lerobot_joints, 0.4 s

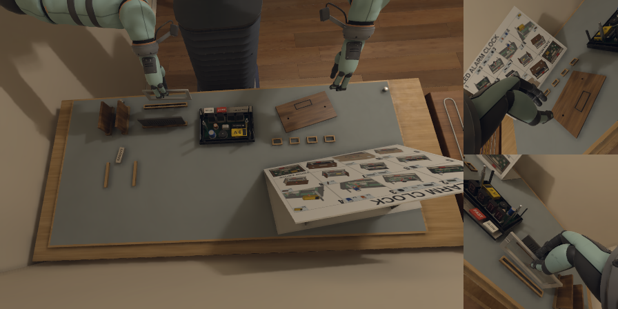R joints 72 67 -69 135 73 -99 118, 444 -166 107, 0 0 -100, 100 0 0, 1, tips 13 32 105, 17 46 106, 4 46 105. L joints 87 99 -90 128 72 -52 75, 466 321 135, 0 0 -100, -100 8 0, 21, tips 13 -23 105, 18 -56 106, 3 -56 105. Torso joints 216. Base. Camera 813 46 682, -27 -3 -96, 5 100 -5
{"right_j1.pos": 72.3, "right_j2.pos": 67.3, "right_j3.pos": -69.1, "right_j4.pos": 135.1, "right_j5.pos": 73.1, "right_j6.pos": -98.7, "right_j7.pos": 118.1, "right_grip.pos": 1, "right_thumb_x.pos": 13.1, "right_thumb_y.pos": 32.5, "right_thumb_z.pos": 104.5, "right_index_x.pos": 17.1, "right_index_y.pos": 45.8, "right_index_z.pos": 105.5, "right_middle_x.pos": 3.9, "right_middle_y.pos": 45.7, "right_middle_z.pos": 105.3, "left_j1.pos": 87.2, "left_j2.pos": 99.1, "left_j3.pos": -90.5, "left_j4.pos": 128.1, "left_j5.pos": 72.4, "left_j6.pos": -52.4, "left_j7.pos": 75.3, "left_grip.pos": 26, "left_thumb_x.pos": 12.7, "left_thumb_y.pos": -22.8, "left_thumb_z.pos": 104.5, "left_index_x.pos": 18.1, "left_index_y.pos": -56.1, "left_index_z.pos": 105.8, "left_middle_x.pos": 3.2, "left_middle_y.pos": -55.8, "left_middle_z.pos": 104.9, "t1.pos": 215.6, "forward.pos": 0.0, "left.pos": 0.0, "turn_left.pos": 0.0}

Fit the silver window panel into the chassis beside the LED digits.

{"right_j1.pos": 79.0, "right_j2.pos": 54.1, "right_j3.pos": -71.9, "right_j4.pos": 130.6, "right_j5.pos": 78.8, "right_j6.pos": -109.1, "right_j7.pos": 128.8, "right_grip.pos": 0, "right_thumb_x.pos": 13.8, "right_thumb_y.pos": 42.0, "right_thumb_z.pos": 101.6, "right_index_x.pos": 16.8, "right_index_y.pos": 39.7, "right_index_z.pos": 103.4, "right_middle_x.pos": 3.2, "right_middle_y.pos": 42.4, "right_middle_z.pos": 103.6, "left_j1.pos": 87.1, "left_j2.pos": 99.2, "left_j3.pos": -90.5, "left_j4.pos": 128.2, "left_j5.pos": 72.4, "left_j6.pos": -52.3, "left_j7.pos": 75.2, "left_grip.pos": 25, "left_thumb_x.pos": 12.9, "left_thumb_y.pos": -22.9, "left_thumb_z.pos": 104.5, "left_index_x.pos": 17.8, "left_index_y.pos": -56.8, "left_index_z.pos": 105.7, "left_middle_x.pos": 3.1, "left_middle_y.pos": -55.9, "left_middle_z.pos": 104.8, "t1.pos": 215.6, "forward.pos": 0.1, "left.pos": 0.0, "turn_left.pos": 0.0}
